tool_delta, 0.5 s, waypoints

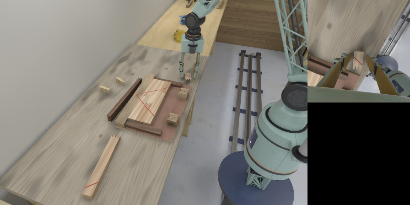R 220 747 1134, 0 100 0, 100 0 -5, 65. Base. Camera 786, 0 66 75, 100 0 0

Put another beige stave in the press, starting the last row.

R500500501500500500451 B500500500
